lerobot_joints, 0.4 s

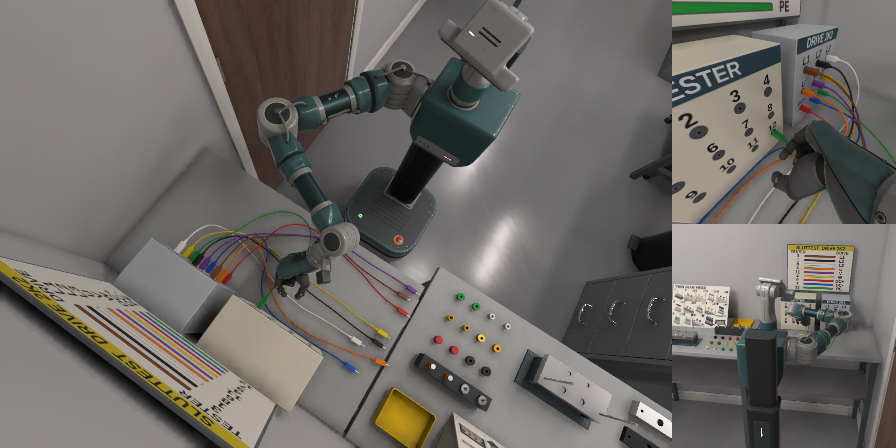R joints 95 34 -94 99 -133 90 -34, 660 -98 93, 51 28 -81, 39 -92 -6, 9, tips 15 30 124, 16 64 125, 6 42 71, -10 41 64, -22 39 57. Torso joints 597. Base. Camera 704 -1 1003, -28 -11 -95, -55 84 6
{"j1.pos": 94.9, "j2.pos": 34.2, "j3.pos": -94.1, "j4.pos": 99.3, "j5.pos": -132.9, "j6.pos": 90.2, "j7.pos": -34.4, "grip.pos": 9, "thumb_x.pos": 14.9, "thumb_y.pos": 29.8, "thumb_z.pos": 124.2, "index_x.pos": 15.6, "index_y.pos": 64.3, "index_z.pos": 125.5, "middle_x.pos": 6.1, "middle_y.pos": 42.4, "middle_z.pos": 70.9, "ring_x.pos": -10.3, "ring_y.pos": 41.2, "ring_z.pos": 63.8, "little_x.pos": -21.7, "little_y.pos": 39.4, "little_z.pos": 57.5, "t1.pos": 597.3, "forward.pos": 0.0, "left.pos": 0.0, "turn_left.pos": 0.0}

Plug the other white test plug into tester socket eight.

{"j1.pos": 93.7, "j2.pos": 34.5, "j3.pos": -94.0, "j4.pos": 102.3, "j5.pos": -134.5, "j6.pos": 74.5, "j7.pos": -48.3, "grip.pos": 9, "thumb_x.pos": 15.0, "thumb_y.pos": 30.3, "thumb_z.pos": 123.8, "index_x.pos": 15.5, "index_y.pos": 63.5, "index_z.pos": 125.4, "middle_x.pos": 6.2, "middle_y.pos": 43.1, "middle_z.pos": 73.9, "ring_x.pos": -10.3, "ring_y.pos": 40.2, "ring_z.pos": 65.5, "little_x.pos": -20.8, "little_y.pos": 39.3, "little_z.pos": 59.2, "t1.pos": 597.3, "forward.pos": -0.1, "left.pos": 0.1, "turn_left.pos": 0.0}
